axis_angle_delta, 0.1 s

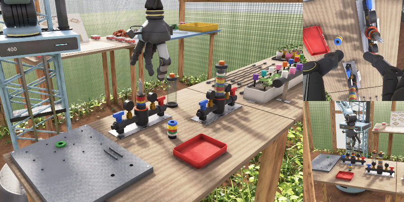R 662 383 213, 0 0 -100, -100 -2 0, 44, tips 0 -35 175, 30 124 157, 0 33 178, -30 124 157. Camera 1447 -19 459, -83 41 -37, 45 89 -2

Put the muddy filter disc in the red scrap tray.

position: -4.6 -1.6 0.3; rotation: -0.02 0.03 1.00 13.0; gripper: 4.5; thumb: 0.0 0.0 0.0; index: 0.0 0.0 0.0; middle: 0.0 0.0 0.0; ring: 0.0 0.0 0.0
